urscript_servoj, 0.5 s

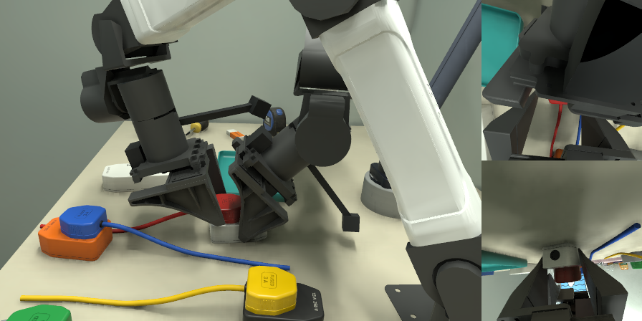R joints 76 34 89 50 134 76, 251 89 16, 70 -9 -71, 7 100 -5, 57. L joints 33 32 85 78 81 30, 291 91 49, -30 1 -96, 3 100 0, 75. Camera 291 553 307, -5 -92 -38, -100 4 4
servoj([1.3186, 0.5935, 1.5512, 0.8689, 2.3421, 1.3222]) # right
rq_move(62) # right
servoj([0.5802, 0.5615, 1.4829, 1.3552, 1.4149, 0.5258]) # left
rq_move(0) # left

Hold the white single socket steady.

rq_move(79) # right
servoj([0.5942, 0.5506, 1.5362, 1.3195, 1.4149, 0.5336]) # left
